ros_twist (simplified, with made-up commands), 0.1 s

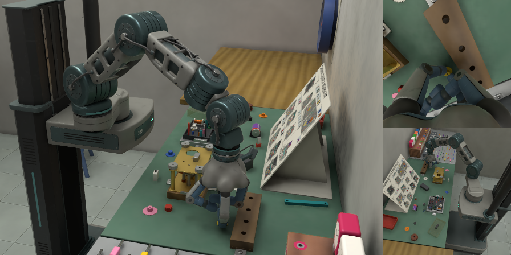R 512 -362 20, 0 0 -100, 24 -97 0, 8, tips 0 -14 158, -23 0 98, 0 14 159, -21 0 124. Base. Camera 650 -1205 617, -23 89 -40, 97 26 2

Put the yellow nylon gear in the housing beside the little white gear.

twist: {linear: {x: 0.000, y: 0.000, z: 0.000}, angular: {x: 0.00, y: 0.00, z: 0.00}}
gripper: {position: 0.000}
thumb: {thumb_x: 0.000, thumb_y: 0.000, thumb_z: 0.000}
index: {index_x: 0.000, index_y: 0.000, index_z: 0.000}
middle: {middle_x: 0.000, middle_y: 0.000, middle_z: 0.000}
ring: {ring_x: 0.000, ring_y: 0.000, ring_z: 0.000}
cmd_vel: {linear: {x: 0.000, y: 0.000}, angular: {z: 0.00}}
